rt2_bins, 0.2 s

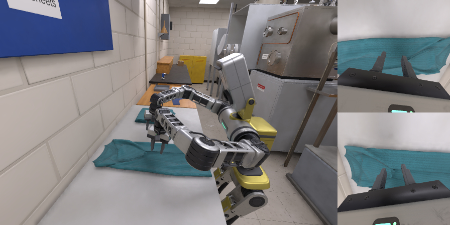R 532 -103 1002, 18 -7 -98, -95 -28 -16, 41. L 466 109 1001, 13 -4 -99, 95 -27 13, 42. Base. Camera 383 753 1501, 4 -91 -41, -100 -6 4

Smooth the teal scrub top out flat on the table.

0 126 127 127 133 128 117 156 136 126 129 129 127 139 157 128 128 128
